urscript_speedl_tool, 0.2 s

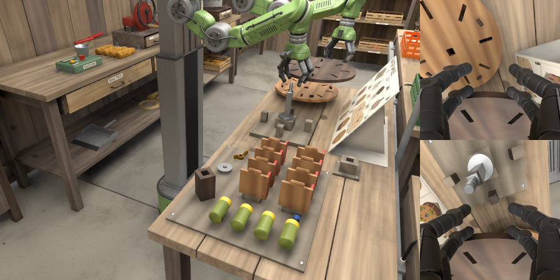R 329 419 1155, 10 99 10, -69 0 72, 50, tips 18 -33 146, 18 33 146, -18 33 147, -18 -33 146. L 573 417 1393, -9 99 -9, 69 0 -72, 50, tips 18 33 147, 18 -33 147, -18 -33 146, -18 33 146. Base. Camera 1414, 1 52 86, 100 -1 0

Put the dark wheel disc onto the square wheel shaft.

speedl(in_tool([0.168, -0.075, -0.082, 0.00, 0.00, 0.00]), a=5) # right
rq_move(153) # right
set_thumb([0.000, 0.000, 0.000]) # right
set_index([0.000, 0.000, 0.000]) # right
set_middle([0.000, 0.000, 0.000]) # right
set_ring([0.000, 0.000, 0.000]) # right
speedl(in_tool([-0.188, 0.075, -0.026, 0.01, 0.00, 0.00]), a=5) # left
rq_move(153) # left
set_thumb([0.000, 0.000, 0.000]) # left
set_index([0.000, 0.000, 0.000]) # left
set_middle([0.000, 0.000, 0.000]) # left
set_ring([0.000, 0.000, 0.000]) # left
set_base([0.000, 0.000, 0.00])
